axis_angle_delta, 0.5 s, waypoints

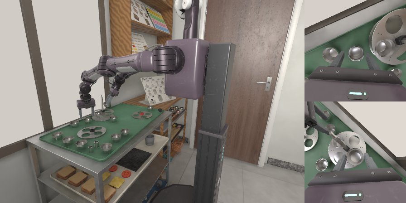R 719 15 116, 27 45 -85, 86 -51 0, 56. L 698 218 65, 16 -6 -99, -33 -95 0, 68. Base. Camera -272 801 464, 55 -79 -27, -82 -58 1

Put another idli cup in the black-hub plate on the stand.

right position: 0.3 0.7 -0.8; rotation: -0.03 0.03 1.00 1.5; gripper: 4.9
left position: 0.0 0.0 0.0; rotation: 0.92 0.11 0.39 0.1
base: 0.0 0.0 0.0
